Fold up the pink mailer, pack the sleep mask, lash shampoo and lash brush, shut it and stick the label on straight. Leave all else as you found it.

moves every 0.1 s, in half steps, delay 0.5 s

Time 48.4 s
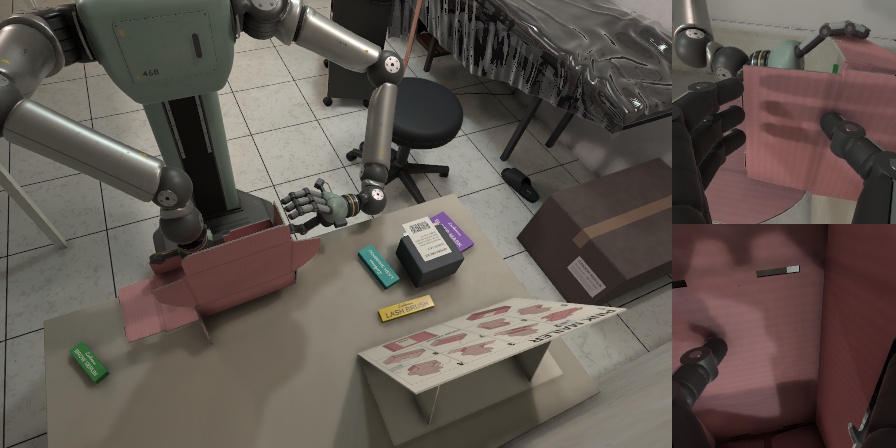C554 R441717369502598517458485590092t500445644i523555647m500555647r477554646e375608374 L487699389410485458486599494059t500538645i523461647m500461647r477461646e544662489

L496500498502500496500
L493498497507500485500
L492492496512502472500t500502500
L491492494515502465500
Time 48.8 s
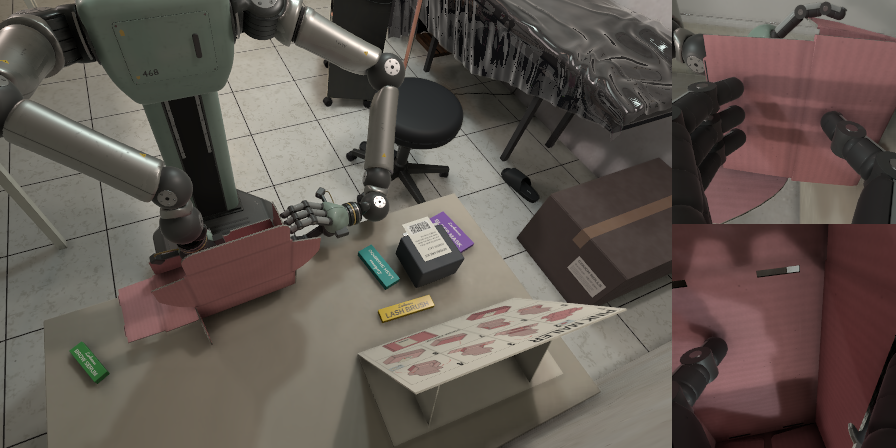C554 R441717369502598517458485590092t500445644i523555647m500555647r477554646e375608374 L488701386410493457493600497060t500540645i523461647m500461647r477461646e544659487

L489494495517500464500t500500499
L489496495518500466500e508432490
L489498495517500464500
L485498493517500464500
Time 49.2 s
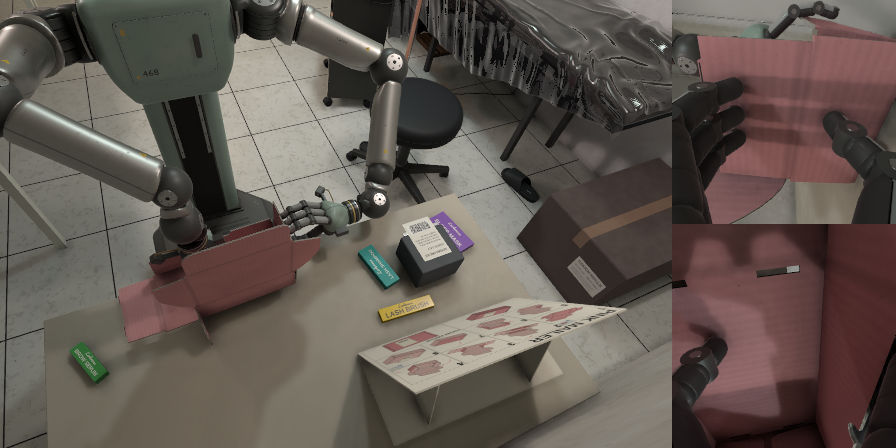C554 R441717369502598517458485590092t500445644i523555647m500555647r477554646e375608374 L487701385410505458504600502062t500541646i523461647m500461647r477461646e546652487

L484498491517500464500
L483500492517502464500
L483502492517502464500
L483506492517500464500
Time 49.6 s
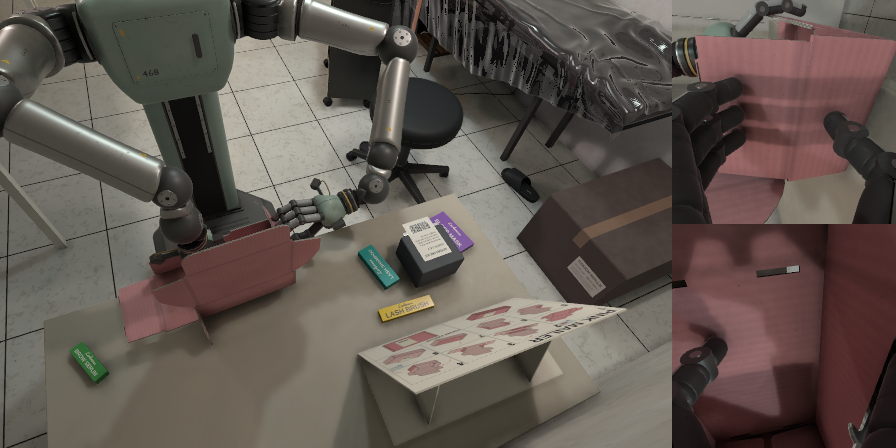C554 R441717369502598517458485590092t500445644i523555647m500555647r477554646e375608374 L485701384415533460530594514063t500541645i523461646m500461647r477461646e548637485

L484508491517500464500e481450450
L484508491517500464500e471446440
L485510493517500464500t500498500i500502500m500502500r500502500e468452439
L485512493517500464500i500501500m500501500r500501500
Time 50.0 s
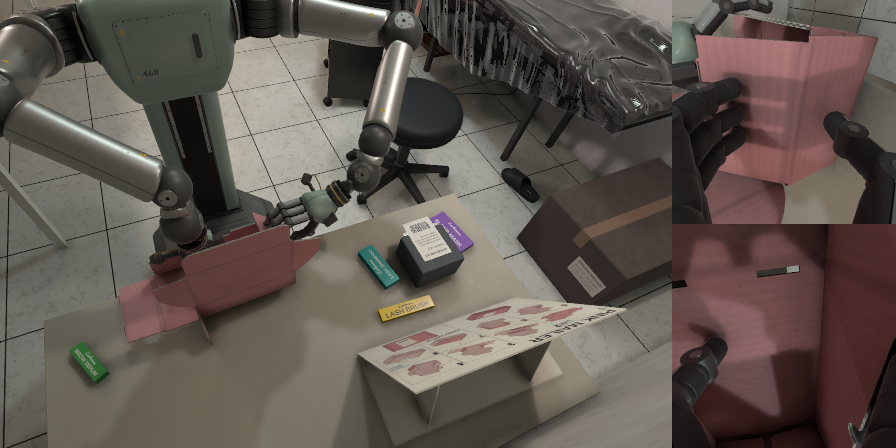C554 R441717369502598517458485590092t500445644i523555647m500555647r477554646e375608374 L482701383427559466553581525063t500541645i523461646m500461646r477461646e547627480

L488514493517500464500t500493500i500503500m500503500r500504500
L491514494517500464500t500488499i500506500m500506500r500506500
L491516494517500464500t500484497i500509499m500509499r500509499
L492522496517500464500t500482496i500511499m500511499r500511499
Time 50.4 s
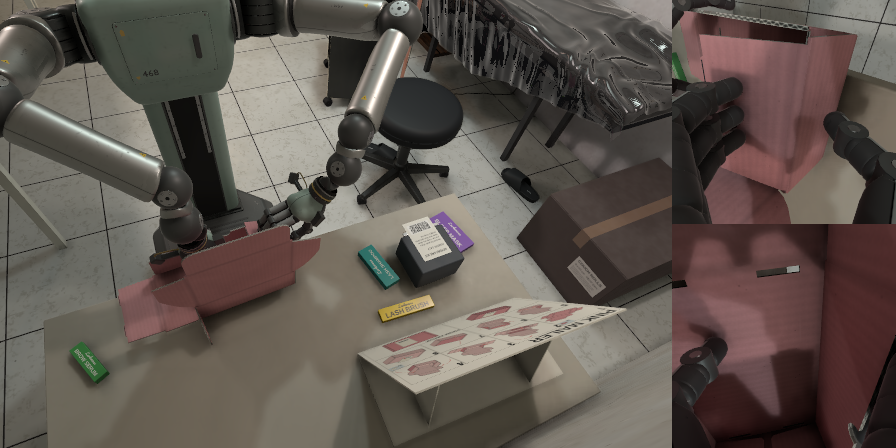C554 R441717369502598517458485590092t500445644i523555647m500555647r477554646e375608374 L480703382445579474572561534062t500541645i523461646m500461647r477461646e542616469

L495526496518500466500t500492498i500506499m500506499r500506499
L499532498516500467500t500496500i500507500m500507500r500507500e431484431
L500540500512500472500t500499501e438494441
L504534502509500482500t500501502i500502501m500502501r500503501e460510459
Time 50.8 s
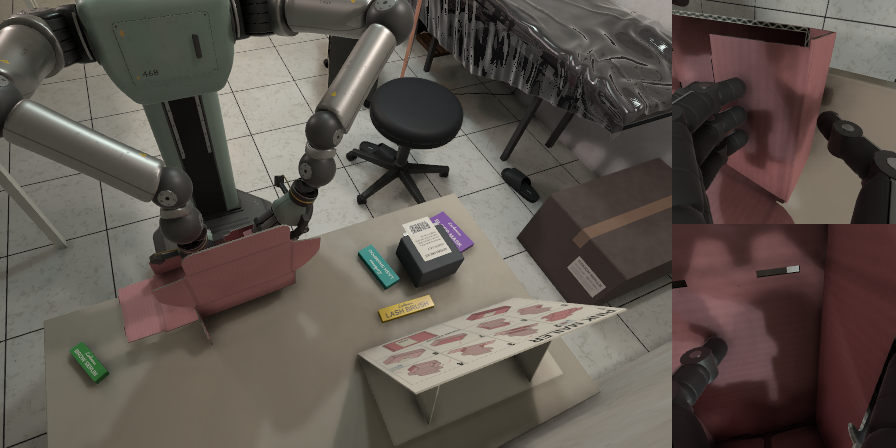C554 R441717369502598517458485590092t500445644i523555647m500555647r477554646e375608374 L479706382468594485585535540048t500531644i523466646m500466646r477466646e532608455

L507524503507500488500t500500501i500502500m500502500r500502500e480518475
L508514504504500492500t500499501i500502500m500502500r500503500e490516485
L507504503t500498500i500503500m500503500e499512496
L504500502t500497500i500503500m500504500r500504500e507508503
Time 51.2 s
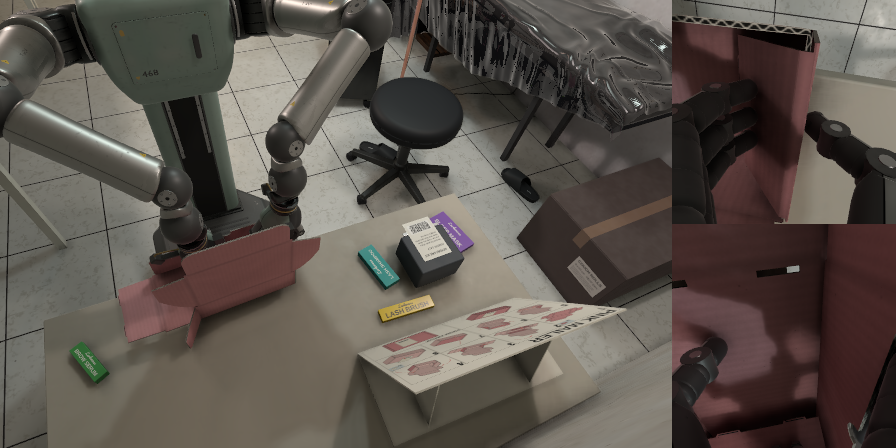C554 R441717369502598517458485590092t500445644i523555647m500555647r477554646e376608374 L479713381491600496590510542033t500524643i523473646m500473646r477473646e519604441

Lt500496499i500504499m500504499r500504499
Lt500495499i500505499m500505499r500506499
R500500500500500500500 L500500500t500495499i500506499m500506499r500506499
Lt500495499i500506499m500506499r500506499
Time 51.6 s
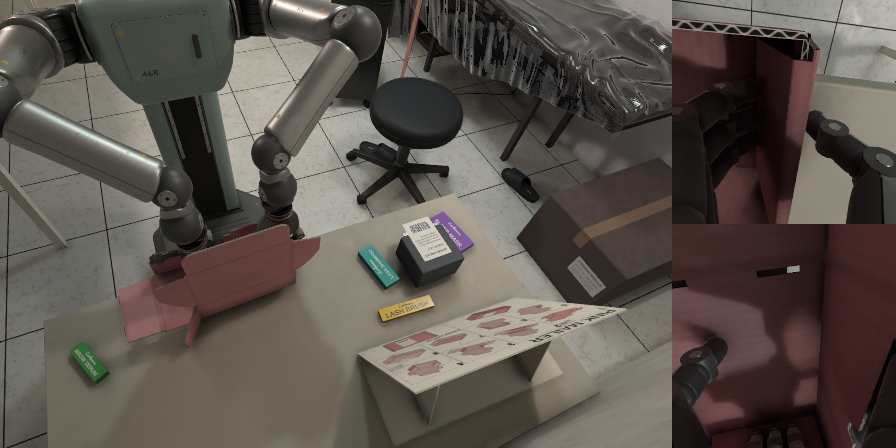C554 R441717369502598517458485590092t500445644i523555647m500555647r477554646e375608374 L480716382497600499590503543031t500523644i523475646m500474646r477475646e517607438

Lt500494498i500505499m500506499r500506499
Lt500493498i500505499
Lt500492497i500505499m500505499r500505499
R496504505504500502500t500502500i500499500m500499500r500499500 Lt500491497i500505499m500505499r500506499
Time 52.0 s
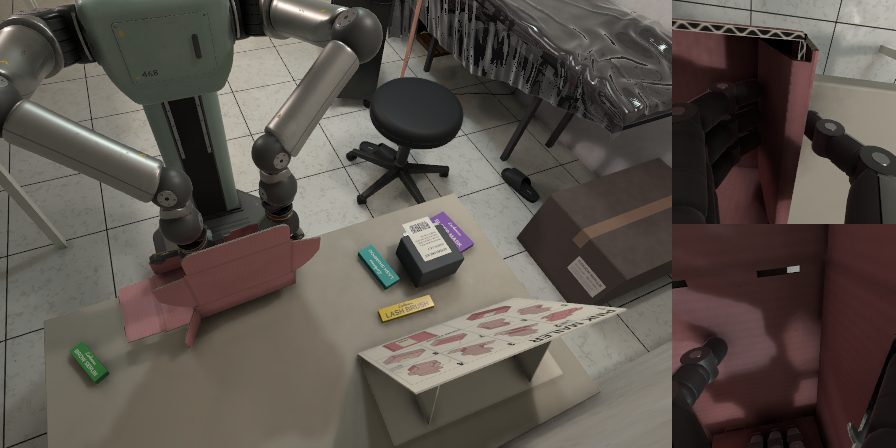C554 R441717369503599515458487590092t500445645i523555647m500555647r477554646e375608374 L481716382498600499590503543024t500519643i523477646m500477646r477477646e517608438

R493518507511500505500 L502498503498500501500t500490497i500506499m500506499
R490526510515500507500 L506498505496500508500t500489496r500506499
R490528510513500508500 L509500506492500517500t500488496i500508498m500507498r500508498
Rt500503501 L509500506488500525500t500488495i500509497m500509497r500509497
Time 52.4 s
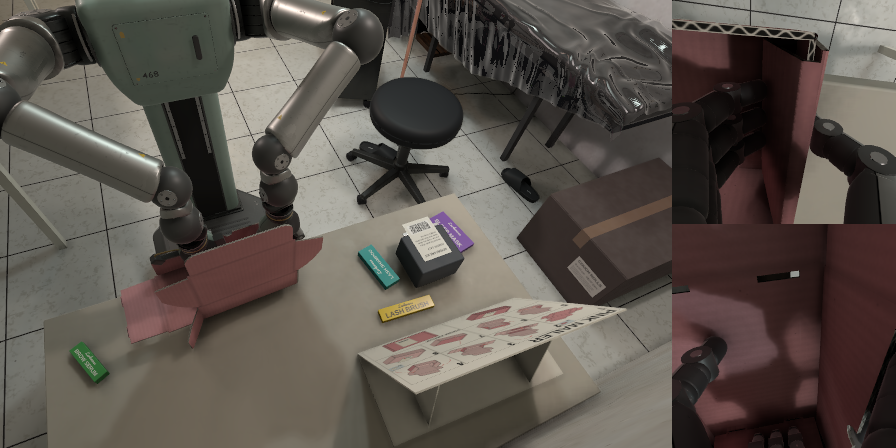C554 R441717369503599517458486590092t500444645i523555647m500554647r477554646e375608374 L481716382497600499590503543022t500519643i523479646m500479646r477479646e518607438

L509498506488500525500t500488495i500511497m500510497r500511497
R488528508 L508498504488500525500t500488496i500511497m500511497r500511497
R488528508 L508498504490500524500t500489496i500511497m500511497r500512497
L505496504492500517500t500488496i500511497m500511497
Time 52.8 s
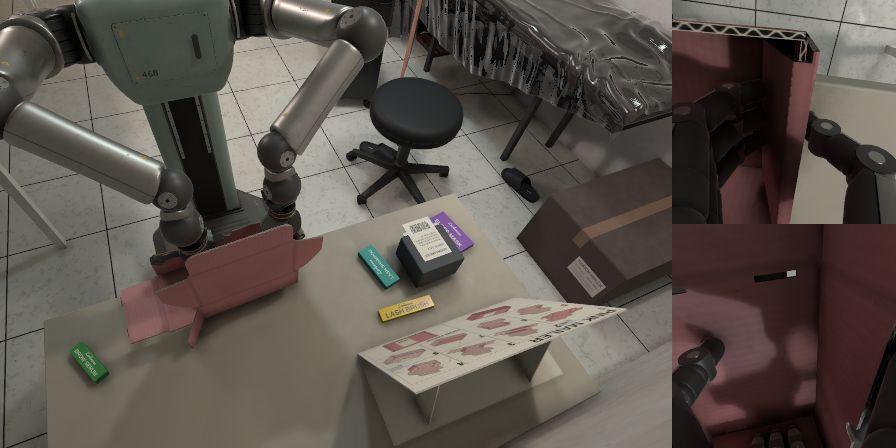C554 R441717369502598519458483589093t500443644i523555647m500554647r477554646e376609374 L481716382491599495590510543020t500517643i523479646m500479647r477479647e522609442

L501498502502500496500t500488495i500511496m500511496r500511496
L498498501509500482500t500488495i500511497m500511497r500511496
L497498499509500484500t500488494i500511496r500511496
Lt500487494i500510497m500510497
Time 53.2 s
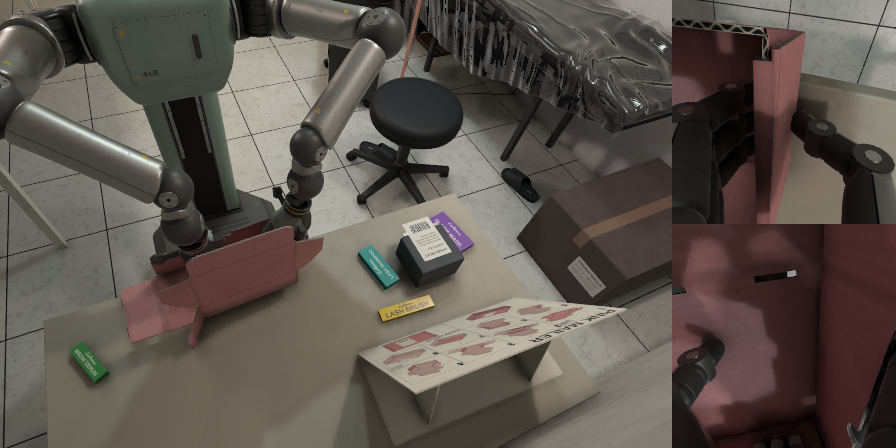C554 R441717369502598518458484589093t500443643i523555647m500554647r477554646e376609374 L483716383473595487586530541011t500512642i523483646m500483646r477483646e533614453

Lt500485493i500509497m500509497r500510497
Lt500484493i500510497
L500498500t500484492i500511496m500511496r500511496
hold
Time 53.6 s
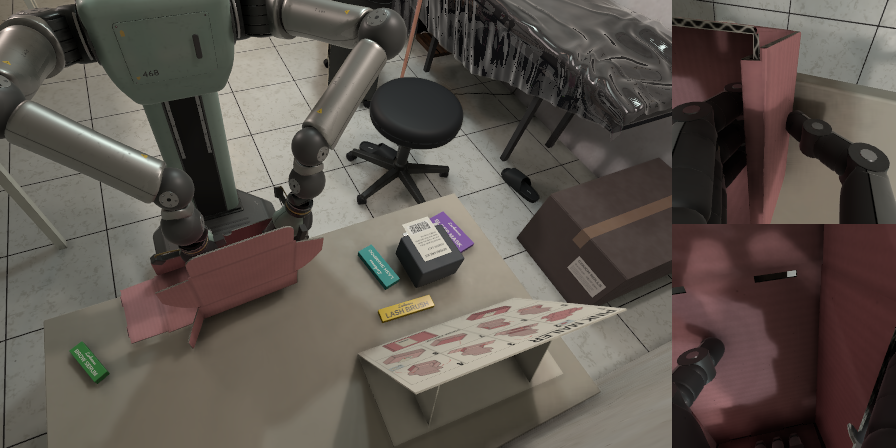C554 R441717369502598518458484589093t500443643i523555647m500554647r477554646e376609374 L483716383479597490588523542004t500510641i523488645m500488645r477488645e530613450

L500498500502502496500
L497500499505502487500e471482472
L496502498509500477500
L496504498512500475500
L496508498510500476500
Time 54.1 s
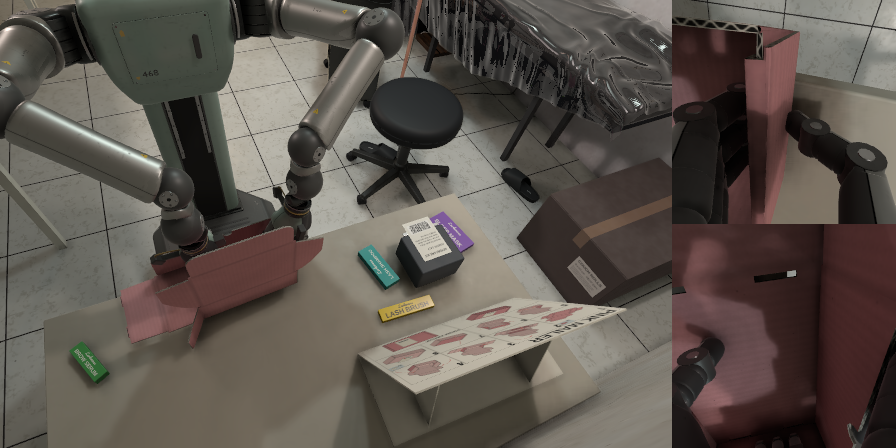C554 R441717369502598518458484589094t500443643i523555647m500554647r477554646e376609374 L483716383479597490588523542004t500509642i523487646m500487646r477487646e530613449

L499510498510500479500
L499512498510500479500
L499516498509500482500
L500518500507500485500
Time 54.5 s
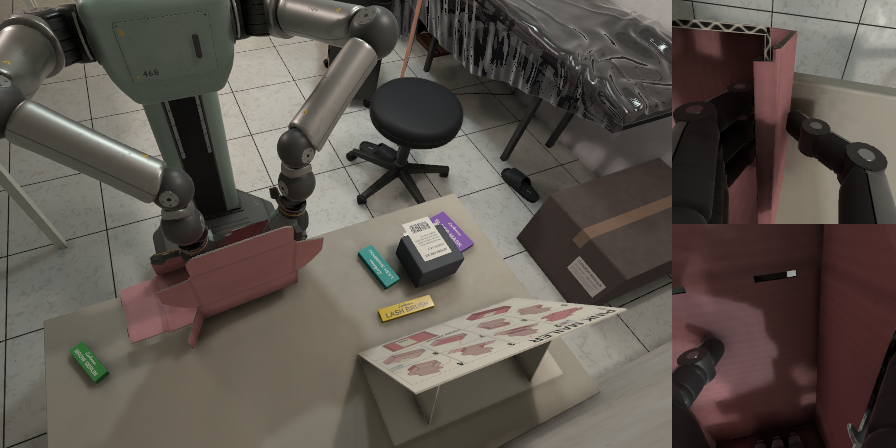C554 R441717369502598518458484589094t500443643i523555647m500554647r477554646e376609374 L483716383491599495590511542004t500509642i523488645m500488646r477488645e522609442

L503516501504500492500t500482491r500510497
L503516501
hold
Rt500502502
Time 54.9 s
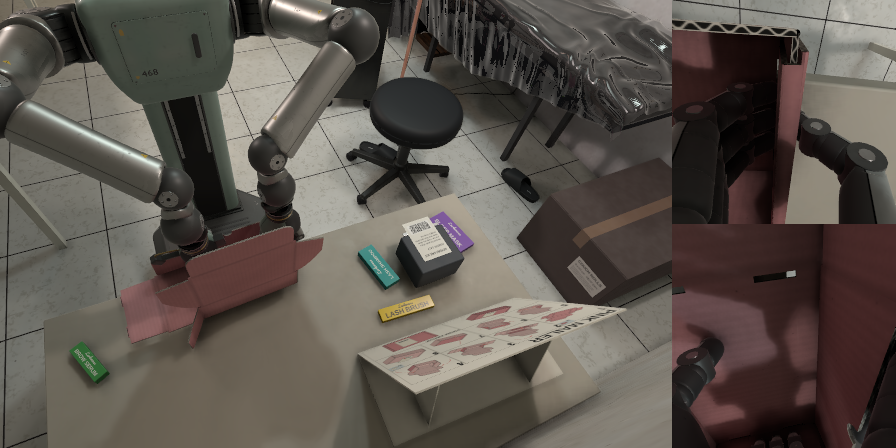C554 R441717369502598518458484589094t500442643i523555647m500554647r477554646e376609374 L482717383507600503590492542004t500510642i523488645m500489645r477489645e512607434

hold
L504516502499500503500
Rr500501500 L504516502495500513500
R488528508 L507516503492500520500
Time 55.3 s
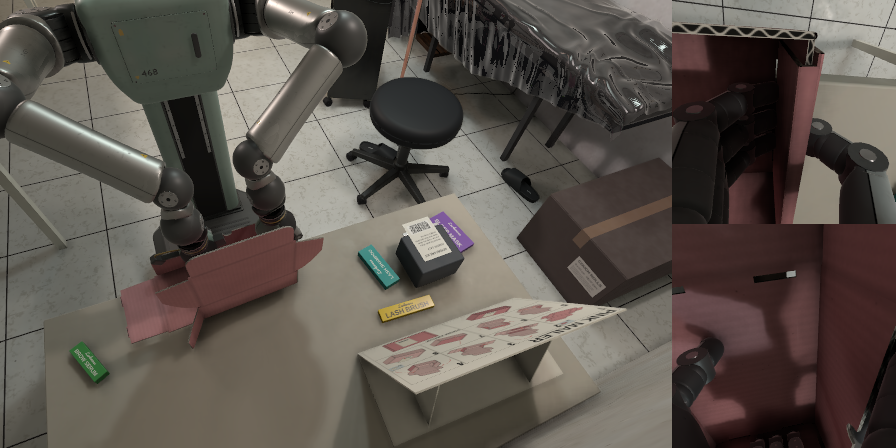C554 R441717369502598518458484589094t500442643i523555647m500554647r477554646e376609374 L482717383510599504590489542004t500511643i523489644m500489645r477489645e510607432

R487528513t500503502 L506516501496502515500
R486528519513504508500 L503516501499502506500
R484528523515504507500t500505502 L503514501500504500500
R482528527515504507500t500508502
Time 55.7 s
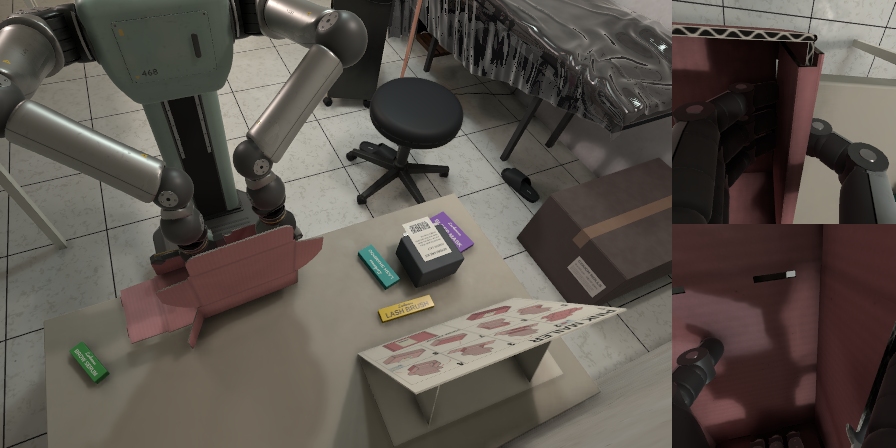C554 R441717369502598518458484589094t500442644i523555647m500554647r477554646e376609374 L482717383508600503590491542004t500511643i523489644m500489645r477489645e513607435

R482528527515504507500t500512503 L503516501502504499500
R483526524515504507500t500517504 L504514499502504499500
R485526520t500522504
R487524516516502509500t500525504
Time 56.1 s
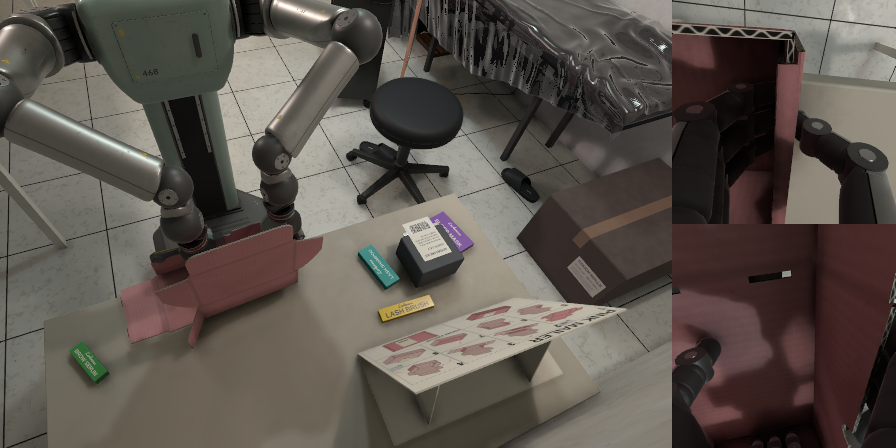C554 R441717371502598518459485590098t500438644i523555647m500554647r477554646e375609374 L482717383500600499591501541004t500510642i523488645m500489645r477489645e518608438

R487524513t500529504
Rt500531504
R487526516516502509500t500533503
R486526522516504509500t500535503 L503516501500502500500
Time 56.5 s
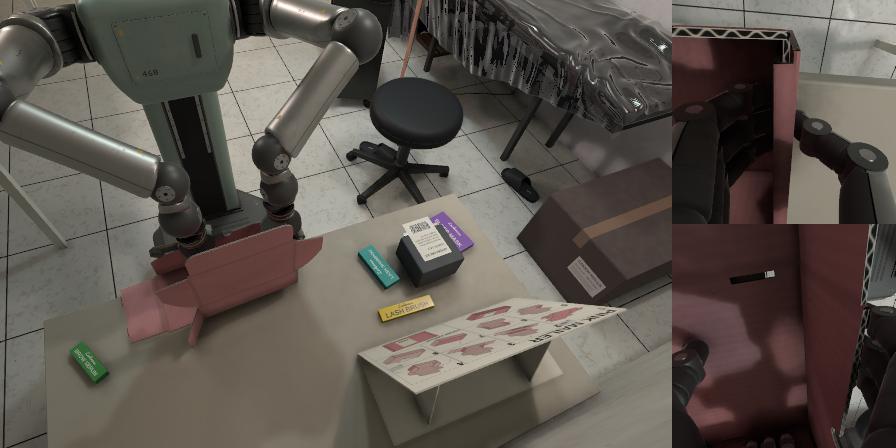C554 R440717373504598517461486591107t500429642i523555647m500554647r477554646e373609373 L482717383500600500592500539004t500510642i523488645m500489645r477490645e517608438

R484528526516504509500t500536502 L504516502500504500500
R483528529517504508500t500534501 L502514503500506500500
R483530531517506508500t500532500 L502514506
R484530533t500529500 L502516506502504499500
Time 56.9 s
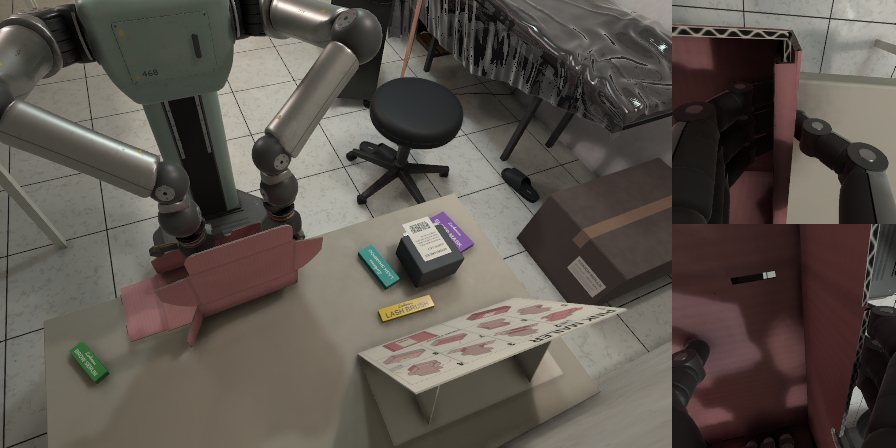C554 R440717373503598517461486591104t500432643i523555647m500554647r477554646e373609373 L482717383500600500592500539004t500510642i523488645m500489645r477490645e517608438

R484532530517504508500 L502516506502506499500
Rt500522500
R489530520t500517500
Rt500512501
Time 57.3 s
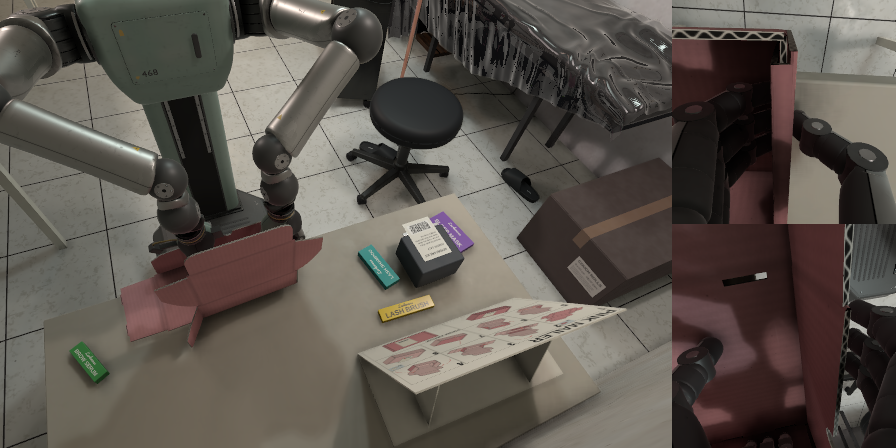C554 R439717375504599517465486592091t500445645i523555647m500554647r477554646e371609373 L482717383500600499593501536004t500510642i523487645m500489645r477490645e518608438

Rt500504502
Rt500497503 Li500510497r500511496
Rt500492503
Rt500488503
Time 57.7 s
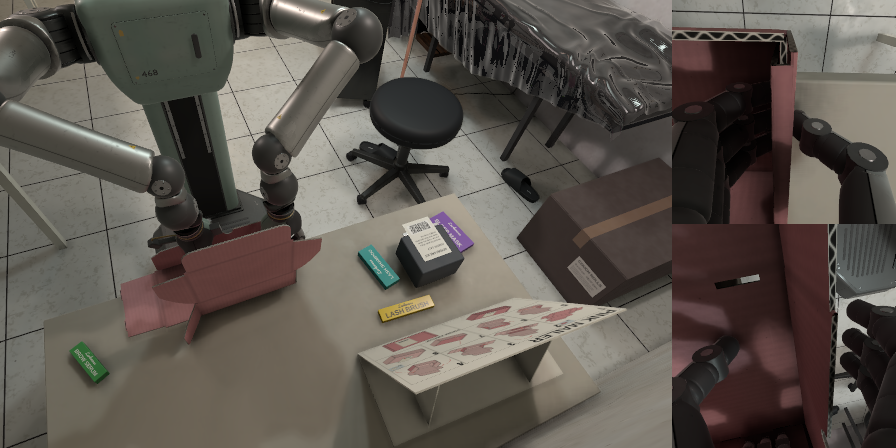C554 R439717377504598517467485593078t500458645i523555647m500554647r477554646e370609373 L482717383500600499594500534004t500510642i523488645m500489645r477490645e518608438

Rt500485502
Rt500482502
Rt500479501
Rt500476500
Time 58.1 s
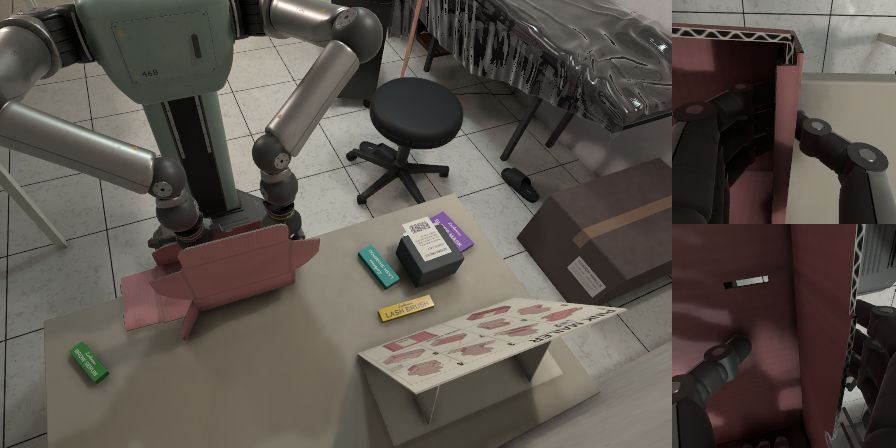C554 R438717378504598519467483593072t500464645i523555647m500554647r477554646e371610373 L482717383500600499594500533004t500510642i523488645m500489645r477489645e518608438

Rt500474499
R495520503t500471498i500501500m500501500r500501500 L502514503t500491496i500505499m500505499r500506498
R495500503t500467497i500504500m500505500r500504500 L503514501503498501500t500501500i500501500m500501500r500501500
R491472497t500466495i500507500m500508500r500508500 L502512499i500499500m500499500r500499500e495502496
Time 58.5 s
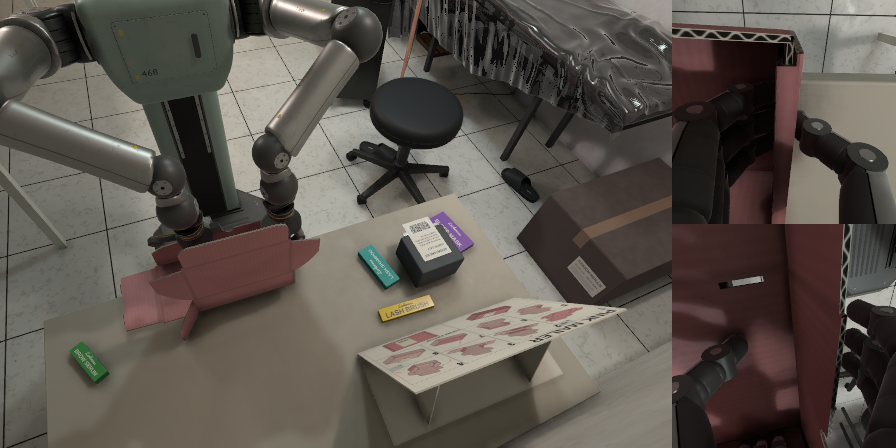C554 R438717379503598519467483593076t500460645i523555647m500554647r477554646e370609373 L482717383500600499594500533004t500510642i523488645m500489645r477489645e518608438

R480438492t500473493i500508500m500509500r500509500 L502510499500498500500e495500496
R460426484504504502500t500494499r500506500 L497500499499498498500t500501500i500499500m500499500r500499500
R439446471501510502500t500505502 L497494502499496498500i500499500m500499500r500499500
R434476460499518503500t500510504e448484502 L496490501t500505500i500495500m500495500r500495500
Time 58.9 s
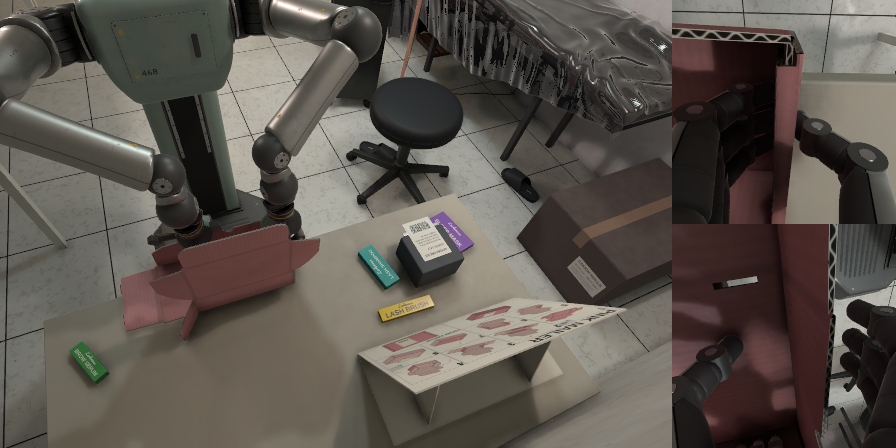C554 R438716380503598520467482593084t500453646i523555647m500554647r477555647e370609373 L482717383500600499594500534004t500510642i523488645m500488645r477489645e517608438

R440494459498526504500e454494500 L497482499t500509501i500493500m500493500r500491500
R451502461496532505500 L500466500t500506501i500497500m500496500r500496500
R459504468496536505500 L501448502t500507502i500495501m500495501r500495501
R462504473495536503500t500501500 L501436502t500505501m500496501r500497501
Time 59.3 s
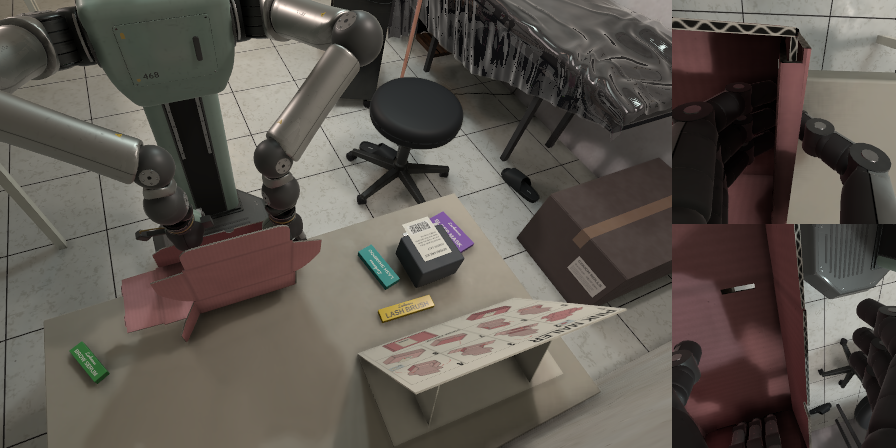C554 R431705376502597523470479593121t500425642i523563647m500563647r477563647e360602374 L483718382500600500594500535008t500513643i523486646m500487645r477487646e517607438

R463504474493534505500 L498432501t500505501r500497501
R466504475495536506500 L478442496495500506500t500499500i500501500m500500501r500501500
R470504477496536505500 L441464485482502517500t500495499i500503499m500503499r500503499e513494515
R473504478495534503500 L426490473476502526500t500501500i500499500m500501500r500501500e521516512
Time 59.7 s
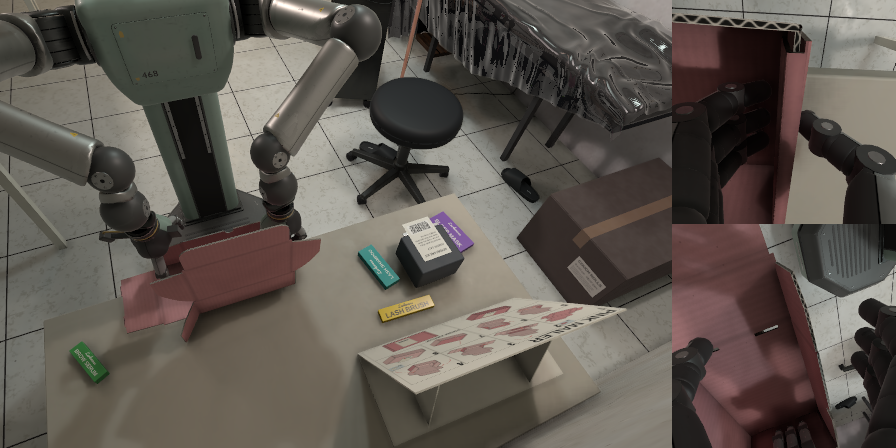C554 R418703366504598521494480598112t500434645i523563647m500564647r477564647e349601374 L483710382500600500593500536021t500520644i523481646m500481646r477481646e517603439

R471504479496534505500 L428506462477502530500t500498500i500501500m500502500r500502500e525536505
R473504478495534506500 L443534459481502532500t500501501i500500501m500500501r500500501e527560496
R476504480495534506500 L458570461487502531500e520578486
R479506480496534505500 L475584471493502522500e508578480
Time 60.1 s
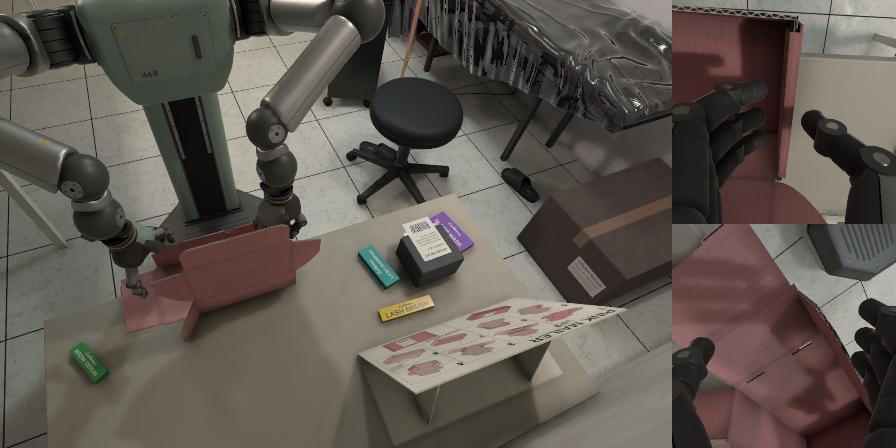C554 R411704360506599516518483597112t500434645i523563647m500564647r477564647e342603374 L479699381497600496593504536026t500522644i523479646m500478647r477479647e518598443

R482506481495534506500 L491572487498500511500e499558481
R482508481495534506500 L497558499502500506500
R485510479495534506500 L499540503502500503500
R491512477493534507500 L501528502509500503500
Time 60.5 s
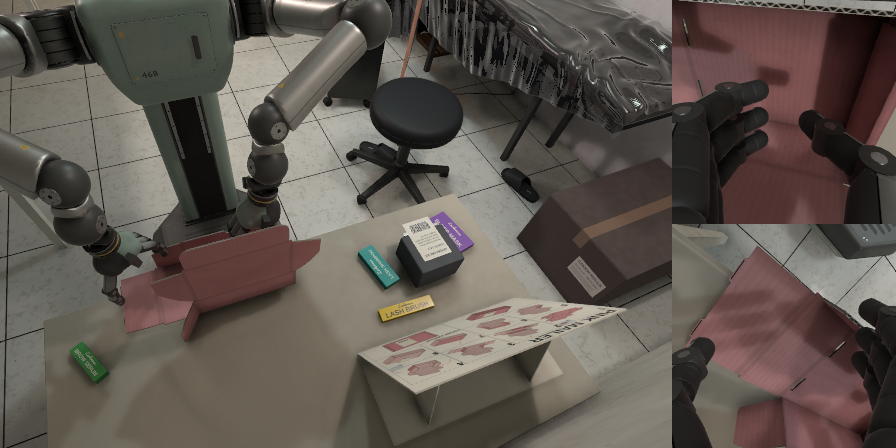C554 R405705355506599511544487589112t500434645i523563647m500564647r477564647e337605374 L464703372475595481590530532023t500521645i523480647m500480647r477480647e523609443

R496514476493534507500 L503526501519500506500t500504502
R499516474493534507500e523506494 L502522499526500509500t500508504
R501516473493534507500e529508492 L502520499530500511500t500512505
R503516476493534507500e530512491 L500520500523500509500t500515506
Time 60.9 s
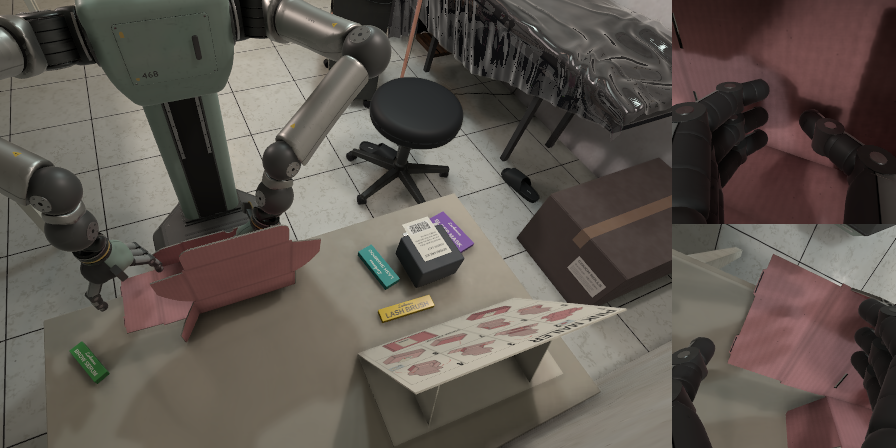C554 R401707350504600507566492575112t500434645i523563647m500564647r477564647e336607374 L462717369467592481587538531022t500519644i523480647m500480647r477480647e523618440

R505518479493534507500e533512492 L498520501512500504500t500518506
R506514484495526506500 Lt500520507
Lt500522507
Lt500524508
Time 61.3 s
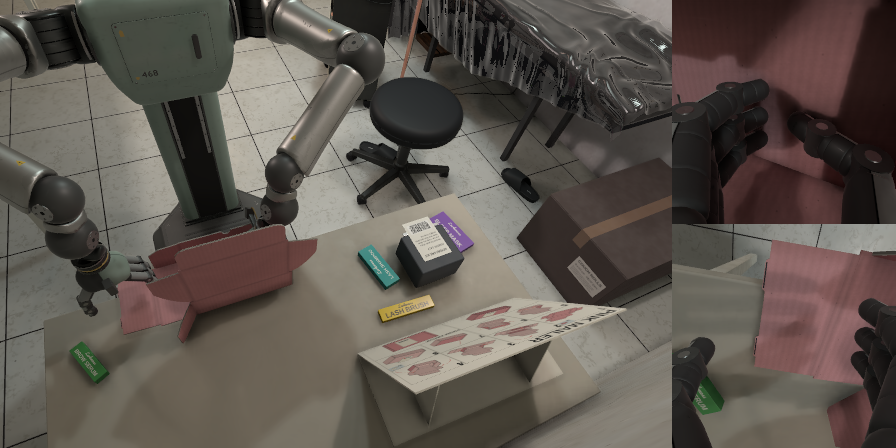C554 R400710344500600501583500555112t500434645i523563647m500564647r477564647e340609373 L462718368462592494585538537014t500512641i523480647m500480647r477480647e518620435

Lt500526508
Lt500528508
R506500477497500499500 L499522506t500529507
R516502438494500499500 Lt500530507
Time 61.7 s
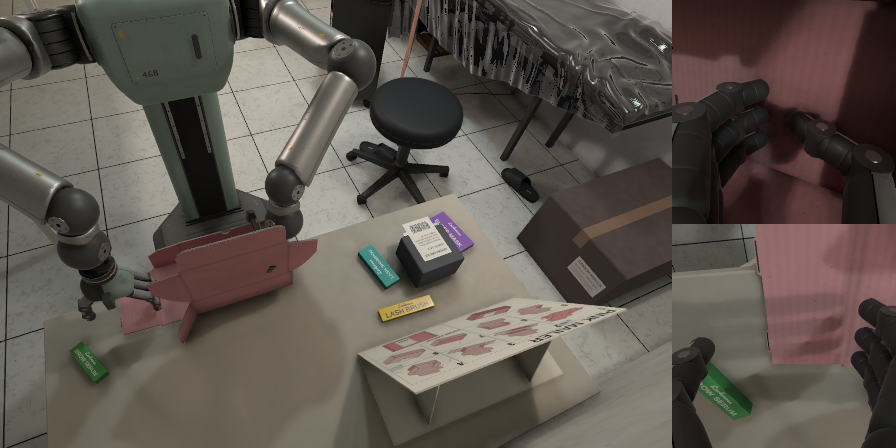C554 R401713340495600498593506536112t500434645i523563647m500564647r477564647e345610372 L462718368459591500584537539014t500512641i523480647m500480647r477480647e516621434

R526502414494498499500 Lt500531506
R531502411493494497500 Lt500531506
R537502409491492497500 Lt500531506
R544502412488490496500 Lt500531506
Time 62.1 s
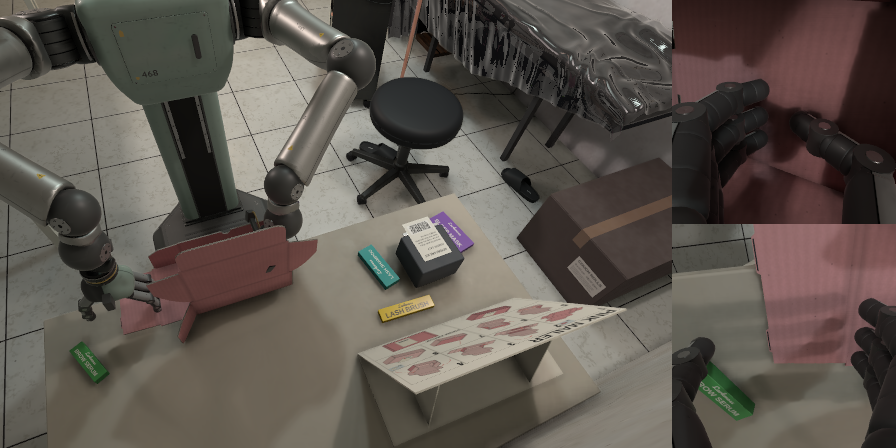C554 R401713338495600497593506536112t500434645i523563647m500564647r477564647e346611371 L462718368460591500584537539017t500515642i523480647m500480647r477480647e516620433

R553504422489486491500 Lt500531506
R557506439490482485500 Lt500531506
R556506454495480482500
R551504472500478478500 Lt500532506
